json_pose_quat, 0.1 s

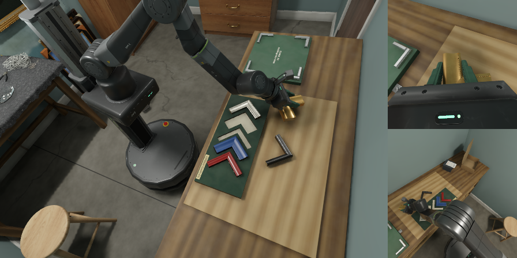R 769 255 914, 55 49 -67, 64 -76 -3, 40. Base. Camera 834 -325 1599, -42 36 -83, 83 53 -19
{"arm": {"position": [0.769, 0.255, 0.914], "rotation": [0.151, -0.861, -0.308, -0.376], "gripper": 0.040}, "base": [0.000, 0.000, 0.000]}

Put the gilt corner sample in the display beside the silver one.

{"arm": {"position": [0.757, 0.240, 0.917], "rotation": [0.126, -0.895, -0.248, -0.348], "gripper": 0.030}}
